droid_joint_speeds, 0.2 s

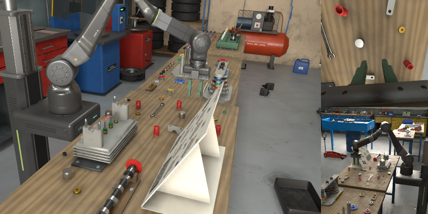R joints -21 43 71 0 66 111, 612 143 957, 0 -1 -100, 100 1 0, 32. Torso joints 445. Base. Camera 797 -1052 1400, -25 88 -40, 96 29 5

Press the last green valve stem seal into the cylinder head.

[-0.18, 0.48, -0.72, 0.00, 0.24, 0.18, 0.71, 0.000, 0.000, 0.000, 0.00]
